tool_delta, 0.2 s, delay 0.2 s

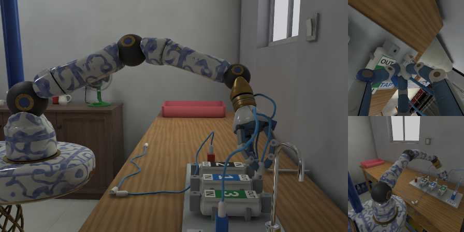R 206 244 714, 13 79 -59, 3 -60 -80, 15, tips 0 -20 147, 13 1 146, -13 0 145. Base. Camera 384, 0 17 98, 100 1 0

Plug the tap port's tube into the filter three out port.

R511494518489502501485t500501500i481497489m521498489 B500500500
